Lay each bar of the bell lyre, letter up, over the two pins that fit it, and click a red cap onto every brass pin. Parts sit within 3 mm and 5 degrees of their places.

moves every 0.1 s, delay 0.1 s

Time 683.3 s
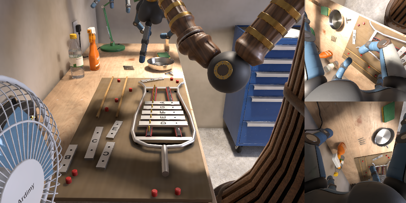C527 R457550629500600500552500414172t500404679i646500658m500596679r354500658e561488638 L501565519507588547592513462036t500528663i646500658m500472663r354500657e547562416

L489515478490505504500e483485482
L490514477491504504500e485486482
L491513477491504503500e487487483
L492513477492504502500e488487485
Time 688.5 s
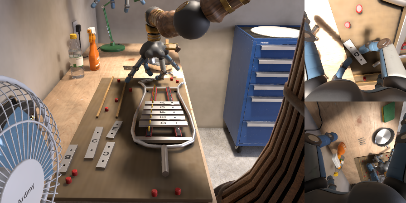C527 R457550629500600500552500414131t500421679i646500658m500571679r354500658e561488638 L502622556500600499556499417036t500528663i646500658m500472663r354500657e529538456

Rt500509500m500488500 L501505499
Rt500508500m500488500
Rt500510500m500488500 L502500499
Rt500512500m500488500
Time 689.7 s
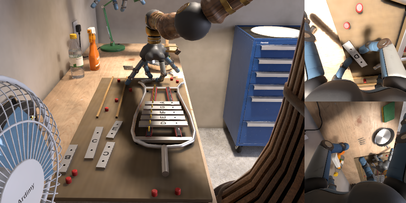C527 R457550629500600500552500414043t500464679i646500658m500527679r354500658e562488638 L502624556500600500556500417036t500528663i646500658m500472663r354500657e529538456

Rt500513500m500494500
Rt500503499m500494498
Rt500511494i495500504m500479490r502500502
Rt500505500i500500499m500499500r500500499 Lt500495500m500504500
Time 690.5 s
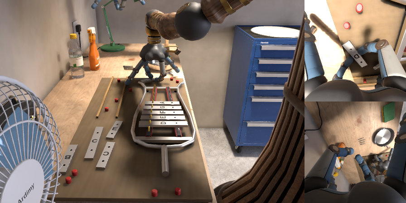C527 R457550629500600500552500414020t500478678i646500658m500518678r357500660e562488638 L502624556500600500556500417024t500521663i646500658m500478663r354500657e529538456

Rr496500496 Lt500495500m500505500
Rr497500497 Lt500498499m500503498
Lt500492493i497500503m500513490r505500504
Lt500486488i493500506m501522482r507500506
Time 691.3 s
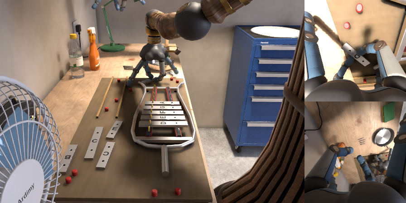C527 R457550629500600500552500414022t500479679i646500658m500521679r359500662e562488638 L502623556500600500556500417018t500518663i636500666m499480662r365500666e529538456

Rr497500497 L501490499i492500505m502526479r508500505
Rr497500497 L502485497t500483486i492500505r508500505
Rr497500497 L502479492500502500500i494500504r508500505e492493493
Rr497500497 L504475483500506500500i493500504r509500505e490494483
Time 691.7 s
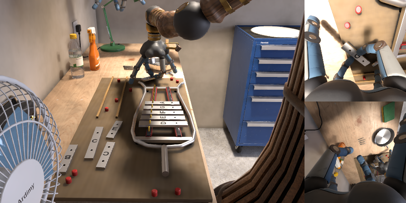C527 R457550629500600500552500414022t500479679i646500658m500521679r362500664e562488638 L502617555500600500555500416018t500518663i626500672m499480663r375500673e527537453

L506476469500511500500i496500502r508500504e490498470
Rr495500496 L508480458500514500500e492502460
L509485452500517499500i498500501r504500502e494504456
Rr494500495 L510490450499518499500e497504455
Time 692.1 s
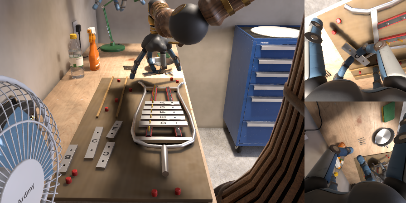C527 R457550629500600500552500414022t500479679i646500658m500521679r360500663e562488638 L505609539499600501537501407018t500518663i622500675m499480663r383500676e524538435

Rr495500496 L511494449499518499500i497500501e499503455
Rr495500496 L511497451499517499500e501502457
L510500455499516499500i498500501e502501461
L508502461498514499500i497500501
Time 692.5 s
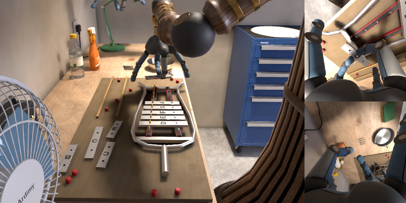C527 R457550629500600500552500414022t500479679i646500658m500521679r355500659e562488638 L509607518499600501512501401018t500518663i619500676m499480663r384500677e524540414

Rr498500498 L507503467498512500500
L505505475499509500500
L504506484500505499500
L503505491499503499500
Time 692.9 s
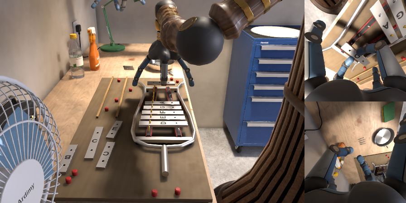C527 R457550629500600500552500414022t500479679i646500658m500521679r356500659e562488638 L511609508500600501498500400018t500518663i616500677m499480663r384500677e526541404

L502502495
L501500498
hold
hold
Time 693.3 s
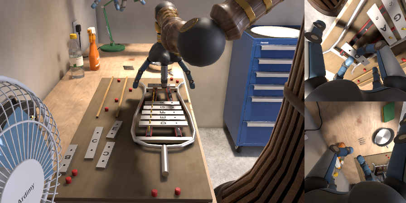C527 R457550629500600500552500414022t500479679i646500658m500521679r356500659e562488638 L511610507500600499497499400018t500518663i616500677m499480663r384500677e526540403

L502501499
L502503500501500499500
L502504500
L502504499
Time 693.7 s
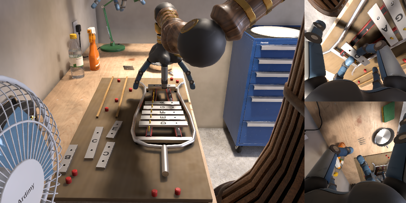C527 R457550629500600500552500414022t500479679i646500658m500521679r356500659e562488638 L511612507501600500497500400018t500518663i616500677m499480663r384500677e527541403

L502505499
L501506499
L501506499
L501505499m503525479
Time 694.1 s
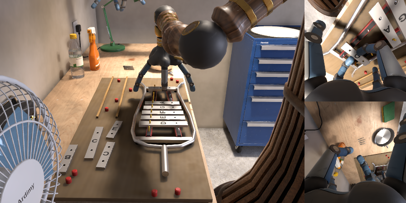C527 R457550629500600500552500414022t500479679i646500658m500521679r356500659e562488638 L511614507501600500497500400018t500518663i616500677m499480663r384500677e528542403

L501505499
L501504499
L501503499
L501502499
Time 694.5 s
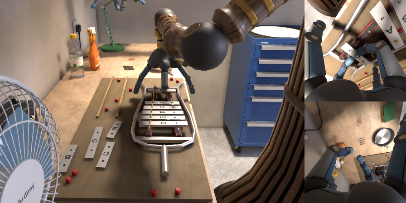C527 R457550629500600500552500414022t500479679i646500658m500521679r356500659e562488638 L511617507501600500497500400018t500518663i616500677m499480663r384500677e528543404

hold
hold
Lt500487490m503520485
Lt500495497m501507496
Lt500501500m500499500
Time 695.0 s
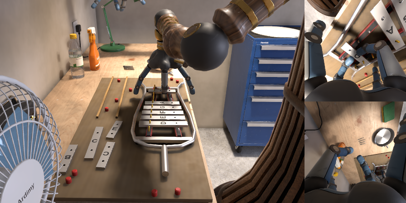C527 R457550629500600500552500414022t500479679i646500658m500521679r356500659e562488638 L511617507501600500497500400018t500518663i616500677m499480663r384500677e528543404

Lt500502500
Lt500503500m500498500
Lt500505500i507500497m500495500r493500497
Lt500508500i517500491m501493500r483500491
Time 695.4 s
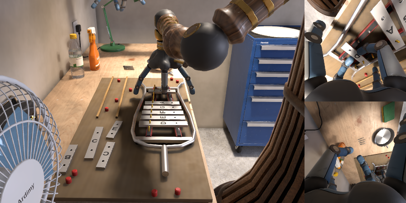C527 R457550629500600500552500414022t500479679i646500658m500521679r356500659e562488638 L511617507501600500497500400024t500521663i617500676m499478663r383500677e528543404

Li517500490r483500490
Li516500489r484500490
Li514500489r486500490
Li511500492r489500491
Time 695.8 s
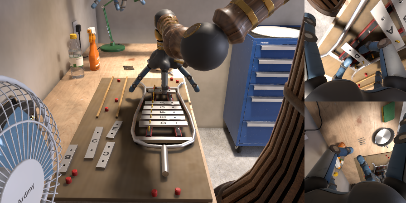C527 R457550629500600500552500414022t500479679i646500658m500521679r356500659e562488638 L511617507501600500497500400036t500528663i638500663m500473663r361500664e528543404

L501497499i507500495r493500494
L500495499i503500498
L500491498
L499488496500501500500e494492499
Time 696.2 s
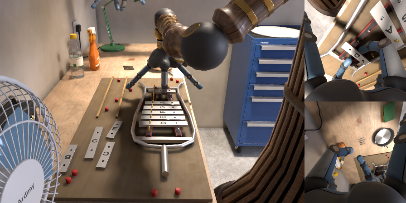C527 R457550629500600500552500414022t500479679i646500658m500521679r356500659e562488638 L511615507501600500497500400036t500528663i645500658m500473663r354500658e528543403

L493488488500506500500
L486489478500512500500i501500499
L479492467500518500500
L474494460500522500500
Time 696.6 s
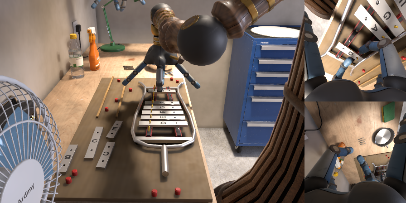C527 R457550629500600500552500414022t500479679i646500658m500521679r356500659e562488638 L505611498501600500480500402036t500528663i645500659m500473663r354500658e525537396

L470495456500524500500
L469496454500525500500i502500498e495473468
L469497453500526500500
L468497453500526501500
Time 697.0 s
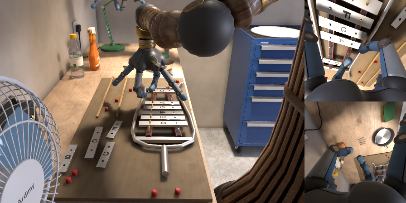C527 R457550629500600500552500414022t500479679i646500658m500521679r356500659e562488638 L491609479501600500444500417036t500528663i644500659m500473663r354500658e524526381

L468498453500526501500
L468499453500526500500
L468499453500526500500
L468499453500526501500e500479482
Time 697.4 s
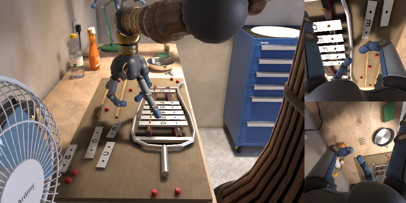C527 R457550629500600500552500414022t500479679i646500658m500521679r356500659e562488639 L476609459500600500416500445036t500528663i644500659m500473663r354500658e525517369

L469500453500526501500e500480484
L470501455500525500500
L472502459500523500500
L476502463500520501500
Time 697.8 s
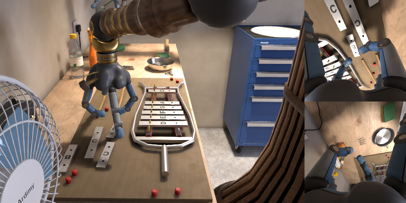C527 R457550629500600500552500414022t500479679i646500658m500521679r356500659e562488639 L462610440501600500402501480036t500528663i644500659m500473663r354500658e526509362

L481503470500516501500
L485504477500513501500
L490504484500509501500
L494504489499505501500
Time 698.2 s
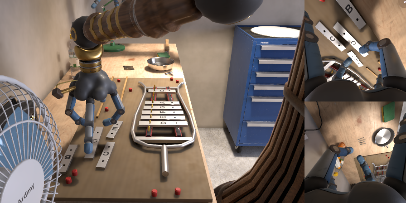C527 R457550629500600500552500414022t500479679i646500658m500521679r356500659e562488639 L455612430500600501400500501036t500528663i644500659m500473663r354500658e527508360

hold
L501500498500501500500
hold
hold
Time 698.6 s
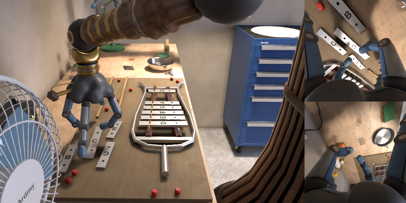C527 R457550629500600500552500414022t500479679i646500658m500521679r356500659e562488639 L454612428500600500400500503036t500528663i644500659m500473663r354500658e527508360

hold
hold
L501500500
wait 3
L501503499e497500505
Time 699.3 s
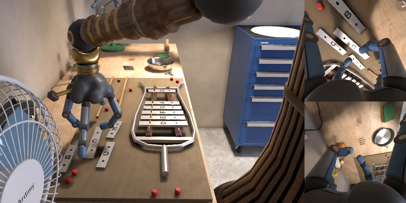C527 R457550629500600500552500414022t500479679i646500658m500521679r356500659e562488639 L454613429500600500400500503036t500528663i644500659m500473663r354500658e527508360

L501507499e497502506
L501512499500499500500e497507508
L501515499
L501515499
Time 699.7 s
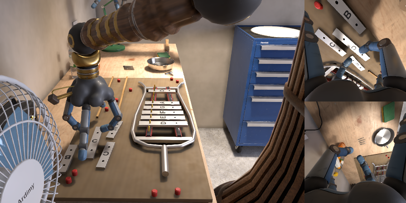C527 R457550629500600500552500414022t500479679i646500658m500521679r356500659e562488639 L454617429500600500400500502036t500528663i644500659m500473663r354500658e526510362

L501514499
L501511498
L501508499
L501506499
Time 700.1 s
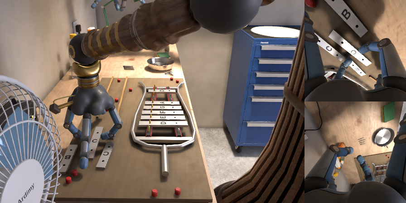C527 R457550629500600500552500414022t500479679i646500658m500521679r356500659e562488639 L454623428500600500400500502036t500528663i644500659m500473663r354500658e527513364

L501503499
L501501499
hold
hold
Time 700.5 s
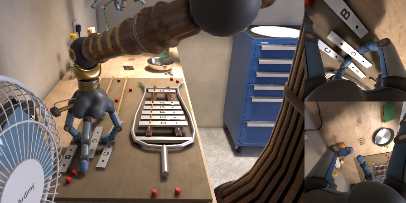C527 R457550629500600500552500414022t500479679i646500658m500521679r356500659e562488639 L454624429500600500400500502036t500528663i644500659m500473663r354500658e527514364

hold
Lt500495500i502500498m500505500
hold
Lt500495500m500505500
Lt500495500m500505500
